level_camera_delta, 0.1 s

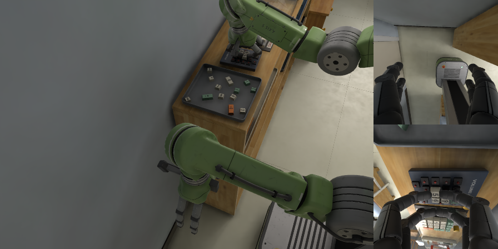R 149 718 794, 23 94 25, -91 11 41, 12, tips 18 -14 130, 18 14 131, -18 7 130, -18 -6 130. L -32 686 248, 0 100 0, 43 0 90, 126, tips 18 74 147, 18 -74 147, -18 -74 147, -18 74 147. Base. Camera 749, -8 82 56, 100 9 0

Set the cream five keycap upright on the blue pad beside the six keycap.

R500500500500500500488t500502499i500495498m500497499r500502499 L500500500 B500500500
